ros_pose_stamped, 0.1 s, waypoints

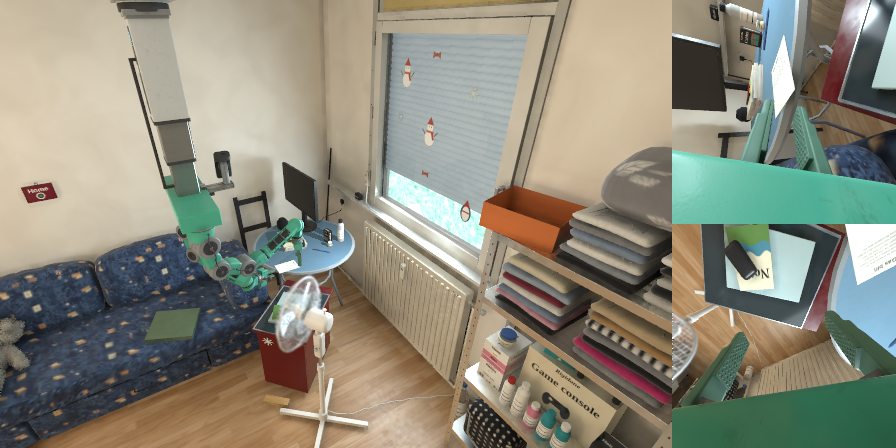R 533 -104 920, 0 0 -100, 28 96 0, 104. L 419 77 739, 86 42 -28, -25 -12 -96, 26. Base. Camera -166 -1827 2196, 43 76 -49, 87 -50 -2
right_pose: {position: {x: 0.5330, y: -0.1041, z: 0.9203}, orientation: {x: -0.144, y: -0.990, z: -0.002, w: 0.001}}
right_gripper: {position: 0.1040}
left_pose: {position: {x: 0.4194, y: 0.0772, z: 0.7390}, orientation: {x: -0.678, y: 0.424, z: -0.318, w: 0.509}}
left_gripper: {position: 0.0260}
base: {forward: 0.0000, left: 0.0000, turn_left: 0.000}

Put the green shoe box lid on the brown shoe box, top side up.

right_pose: {position: {x: 0.5330, y: -0.1041, z: 0.9207}, orientation: {x: -0.140, y: -0.990, z: -0.003, w: 0.001}}
left_pose: {position: {x: 0.4326, y: 0.0714, z: 0.7212}, orientation: {x: -0.617, y: 0.387, z: -0.361, w: 0.582}}
